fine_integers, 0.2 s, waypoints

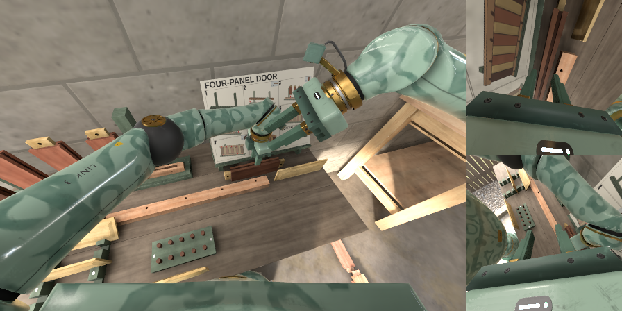R 391 -85 359, -1 70 -71, 100 0 0, 43. L 520 -88 111, 1 0 -100, -97 -26 -1, 30. Base. Head 0 51. Camera 145 0 600, 62 0 -78, 0 -100 0
39121,-8506,35912,-17600,-17629,-7196,4282,51952,-8850,11107,-24839,19136,-51,2987,0,0,0,-11,8984

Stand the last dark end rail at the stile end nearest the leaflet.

39136,-8515,35906,-17601,-17629,-7195,4282,51902,-8860,10555,-24835,19137,-50,2986,3,-25,0,-39,8959
